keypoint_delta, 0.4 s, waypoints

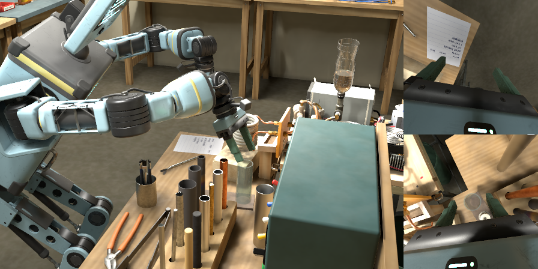R 128 692 1257, 44 86 -26, -51 0 -86, 68. L 12 728 1719, 0 100 0, 9 0 100, 110. Base. Camera 865, 0 45 89, 100 -1 0

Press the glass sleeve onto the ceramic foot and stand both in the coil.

R498531499499501501499501501 L500500500 B500500500
